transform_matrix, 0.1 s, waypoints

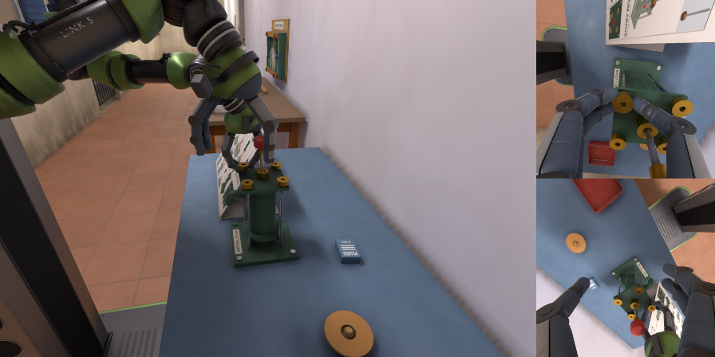R 410 -154 1078, 0 0 -100, -86 50 0, 100, tips 0 -59 146, 12 58 146, -12 58 146. L 447 49 949, -1 0 -100, 100 1 -1, 18, tips 0 17 143, 12 -18 145, -12 -19 146. Base. Camera 378 -580 1259, 18 86 -49, 98 -20 1
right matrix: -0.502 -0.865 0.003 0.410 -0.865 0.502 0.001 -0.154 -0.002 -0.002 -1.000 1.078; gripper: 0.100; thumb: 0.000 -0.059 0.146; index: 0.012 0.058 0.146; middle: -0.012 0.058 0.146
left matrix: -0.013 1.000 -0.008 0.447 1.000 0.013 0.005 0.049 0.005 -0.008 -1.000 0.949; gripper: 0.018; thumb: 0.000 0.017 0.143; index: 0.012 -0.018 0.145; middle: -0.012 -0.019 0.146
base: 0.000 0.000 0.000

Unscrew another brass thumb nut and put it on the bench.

right matrix: -0.506 -0.862 0.004 0.409 -0.862 0.506 0.001 -0.155 -0.003 -0.003 -1.000 1.078; gripper: 0.099; thumb: 0.000 -0.059 0.145; index: 0.012 0.057 0.147; middle: -0.012 0.057 0.147
left matrix: -0.675 0.737 -0.003 0.447 0.737 0.675 0.003 0.050 0.004 0.000 -1.000 0.952; gripper: 0.004; thumb: 0.000 -0.010 0.129; index: 0.012 0.005 0.135; middle: -0.012 0.004 0.135
